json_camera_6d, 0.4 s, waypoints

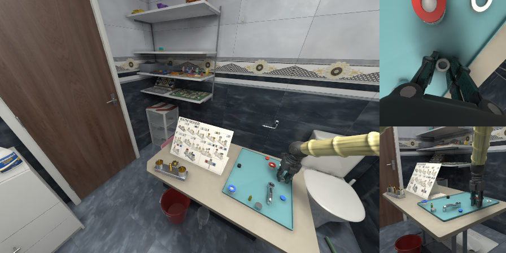R 581 319 790, 0 86 52, 93 18 -31, 29. Base. Camera 703, 0 -86 -51
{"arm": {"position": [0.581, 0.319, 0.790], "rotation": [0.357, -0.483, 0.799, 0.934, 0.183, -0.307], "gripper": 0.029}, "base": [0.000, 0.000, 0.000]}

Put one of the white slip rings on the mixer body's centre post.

{"arm": {"position": [0.566, 0.252, 0.750], "rotation": [0.357, -0.485, 0.798, 0.934, 0.182, -0.308], "gripper": 0.020}, "base": [0.000, 0.000, 0.000]}
